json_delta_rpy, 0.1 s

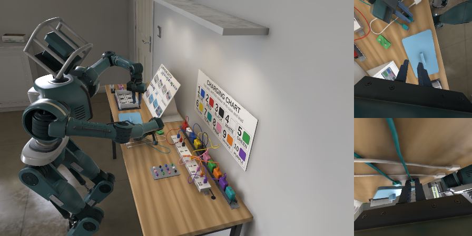R 349 177 16, -63 36 -69, -49 -87 0, 11. L 334 309 183, 1 0 -100, -97 26 -1, 24. Base. Camera 583 -1160 910, 0 87 -49, 100 4 6

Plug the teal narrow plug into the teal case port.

{"right": {"position": {"x": 1.2, "y": -1.8, "z": 15.0}, "grip": 0.00}}
